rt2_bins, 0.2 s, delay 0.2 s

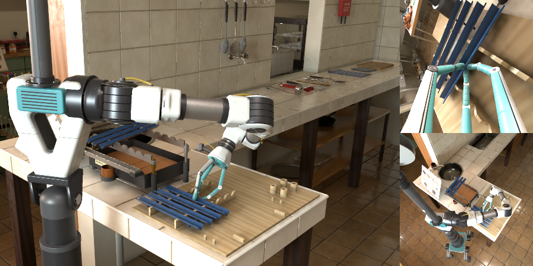R 299 -368 36, -61 35 -71, 61 -35 -71, 3, tips 0 -11 200, 5 3 200, -6 3 200. Base. Camera -1115 -669 743, 93 20 -31, 21 -98 2

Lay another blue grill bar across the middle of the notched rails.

0 128 128 142 128 127 127 238 128 128 128 128 128 128 128 128 128 128 128 128
